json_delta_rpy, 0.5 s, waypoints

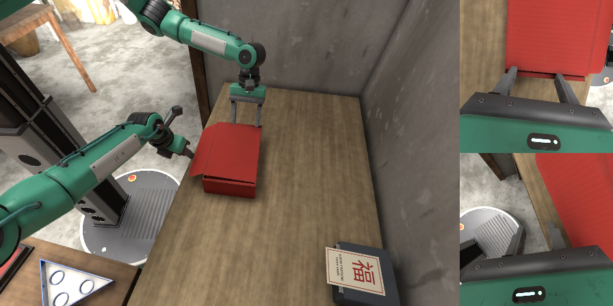R 391 -28 33, 26 30 -92, 92 -36 14, 40. L 591 77 90, -5 -37 -93, -99 16 -1, 70. Base. Camera 597 -500 633, -7 62 -78, 100 7 -3

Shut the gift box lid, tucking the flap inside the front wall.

{"right": {"position": {"x": -7.1, "y": 13.1, "z": 9.3}, "rotation": {"roll": 4.7, "pitch": -2.8, "yaw": -29.4}}, "left": {"position": {"x": -16.4, "y": 3.2, "z": 4.5}, "rotation": {"roll": -1.0, "pitch": 0.5, "yaw": 2.2}}, "base": {"forward": 0.1, "left": 0.0, "turn_left": 0.0}}
